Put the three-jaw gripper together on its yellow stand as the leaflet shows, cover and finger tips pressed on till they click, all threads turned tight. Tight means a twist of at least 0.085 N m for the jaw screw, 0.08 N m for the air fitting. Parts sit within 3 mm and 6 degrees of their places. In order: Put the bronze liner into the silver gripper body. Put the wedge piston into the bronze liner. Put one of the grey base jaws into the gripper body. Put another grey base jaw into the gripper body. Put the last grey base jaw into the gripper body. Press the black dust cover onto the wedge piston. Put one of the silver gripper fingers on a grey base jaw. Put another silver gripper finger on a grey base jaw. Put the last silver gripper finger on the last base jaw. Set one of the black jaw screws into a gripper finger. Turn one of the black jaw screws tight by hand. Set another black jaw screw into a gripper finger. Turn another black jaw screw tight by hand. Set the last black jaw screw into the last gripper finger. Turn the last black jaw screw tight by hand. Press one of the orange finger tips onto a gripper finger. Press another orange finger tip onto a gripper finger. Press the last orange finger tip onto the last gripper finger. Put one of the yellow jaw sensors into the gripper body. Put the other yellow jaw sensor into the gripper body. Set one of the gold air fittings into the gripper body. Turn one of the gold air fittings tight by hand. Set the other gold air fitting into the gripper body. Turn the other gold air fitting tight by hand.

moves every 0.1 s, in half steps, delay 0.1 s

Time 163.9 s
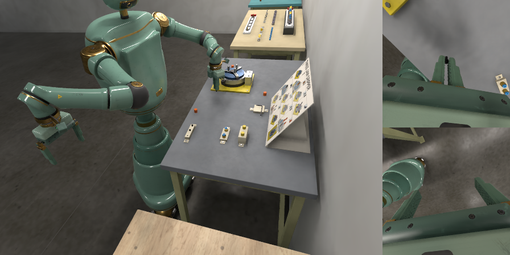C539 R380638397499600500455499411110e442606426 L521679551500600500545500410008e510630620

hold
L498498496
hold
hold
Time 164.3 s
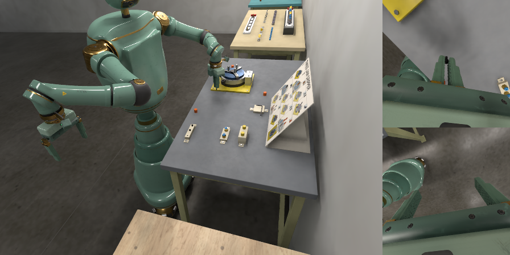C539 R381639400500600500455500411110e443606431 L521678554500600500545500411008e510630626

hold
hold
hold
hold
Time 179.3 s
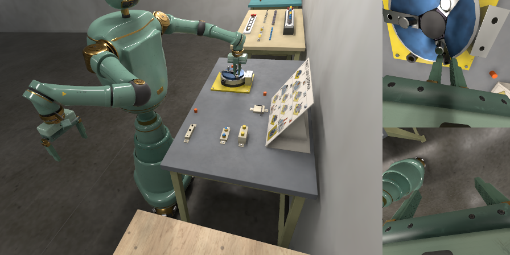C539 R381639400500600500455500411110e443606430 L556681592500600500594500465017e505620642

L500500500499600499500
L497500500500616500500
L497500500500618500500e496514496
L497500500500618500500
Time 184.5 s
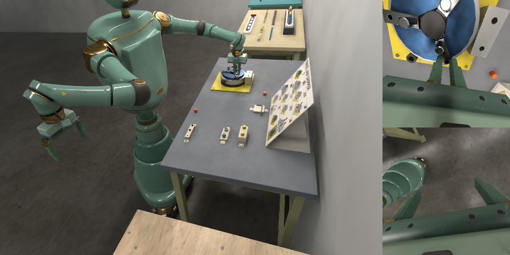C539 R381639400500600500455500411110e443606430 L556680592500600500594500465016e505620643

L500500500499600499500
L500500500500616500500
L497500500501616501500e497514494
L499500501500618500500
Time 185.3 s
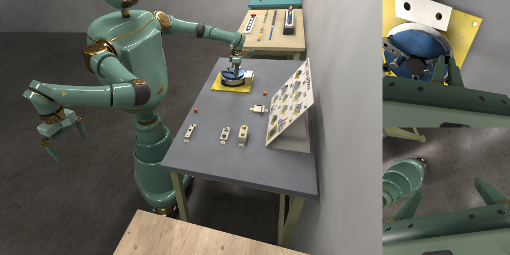C539 R381639400500600500455500411110e443606430 L556681592500600500462500408009e504623642

L499500501500618500500
L499500501500616500500e496514496
L499498501500616500500
L500498500500616500500
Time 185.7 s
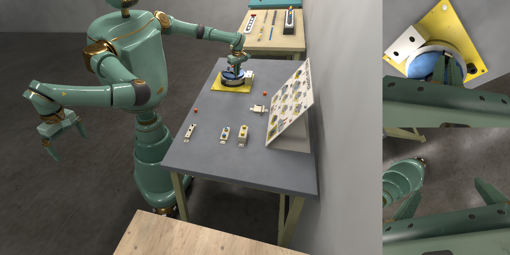C539 R381639400500600500455500411110e443606430 L556681592500600500404500473009e503625641

L500500500500616500500
L500498500500618500500
L500498500500618500500
L500498500500616500500e496514496
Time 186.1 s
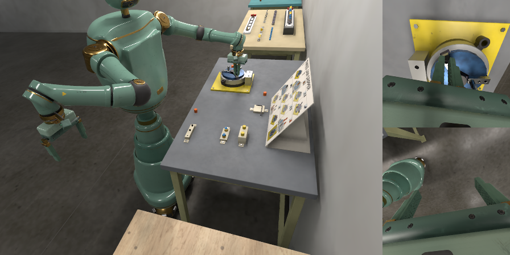C539 R381639400500600500455500411110e443606430 L556681592500600500419500558009e503627641

L499498501500616500500
L497498500500616500500
L500498500500618500500
L500498500500618500500
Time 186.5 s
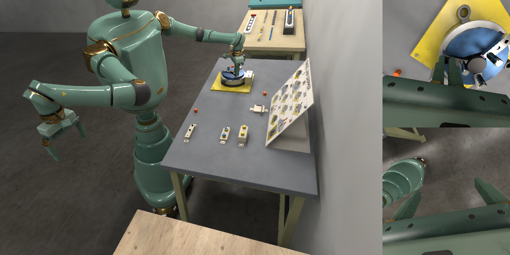C539 R381639400499600500455500411110e443606430 L556681592500600500506500600009e502630640

L500498500500616500500e495514493
L500498500500616500500
L499498501500600500510
L499498501500518500507
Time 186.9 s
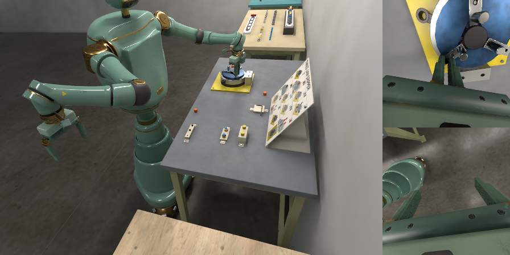C539 R381639400500600500455500411110e443606430 L556681592500600500578500562018e501632638

L500498500500430500500
L500500500500390500500
L499500501500382500500e502494504
L499500501500382500500
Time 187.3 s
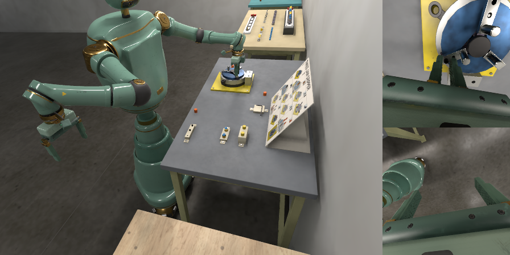C539 R381639400500600500455500411110e443606430 L556681592500600500532500595016e501631639

L499500499500384500500
L500498500500384500500
L499498501500382500500
L499498501500382500500
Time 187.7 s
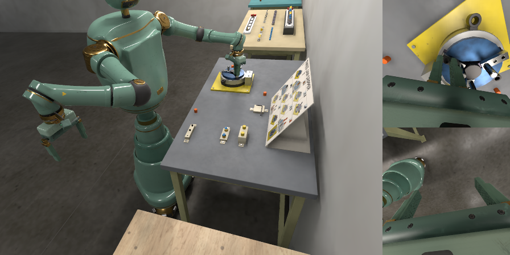C539 R381639400500600500455500411110e443606430 L556681592500600500437500577016e502628641

L499500499500384500500
L500500500501384501500
L500498500500382500500e501496499
L499498501500382500500
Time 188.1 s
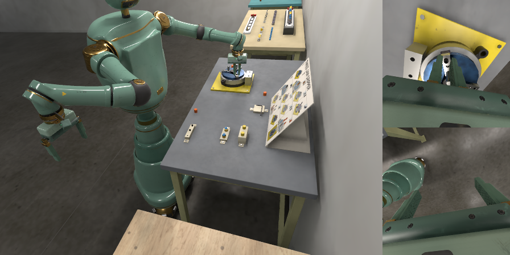C539 R381639400499600500455500411110e443606430 L556680592500600500400500510016e503626641

L499500501500384500500
L500500500500384500500
L500500500500382500500
L500498500500384500500
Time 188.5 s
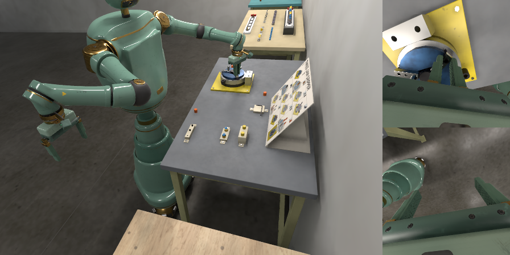C539 R381639400499600500455500411110e443606430 L556681592500600500439500421016e503624642

L499498501500384500500
L499498501500384500500
L500500500500382500500
L500500500500382500500
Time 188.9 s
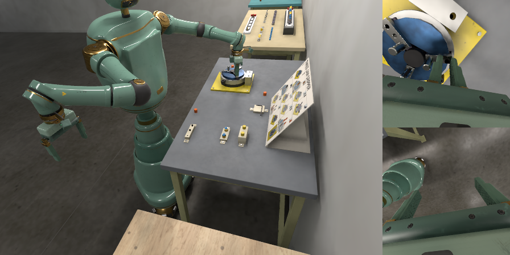C539 R381639400500600500455500411110e443606431 L556681592500600500524500403016e504622642

L500498500500384500500
L499498501500384500500
L499500501500392500500
L500500500500432500500
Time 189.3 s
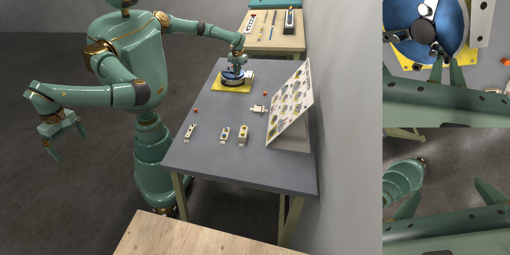C539 R381639400500600500455500411110e443606430 L556681592500600500585500447016e504620642

hold
hold
hold
L499498501500550500484e497510500
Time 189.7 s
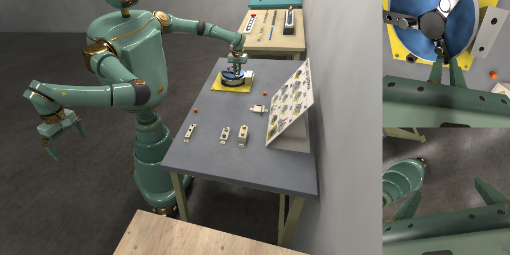C539 R381639400500600500455500411110e443606430 L556681592500600500594500465016e505620642

L499498501500600500500
L497500500500616500500
L499500499500616500500
L497500500499618501500
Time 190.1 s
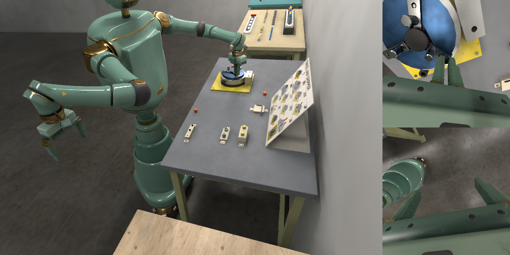C539 R381639400499600500455500411110e443606430 L557680592500600500538500408009e504622642

L497500500499618501500
L499500501500616500500
L499500501500616500500
L499500501500618500500
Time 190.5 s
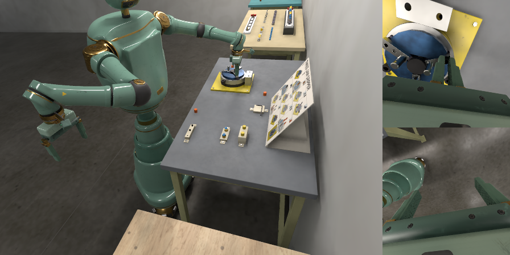C539 R381639400500600500455500411110e443606430 L556680592500600500462500408009e504623642

L499500501500618500500e496514496
L499500501500616500500
L499500501500616500500
L499500501500616500500
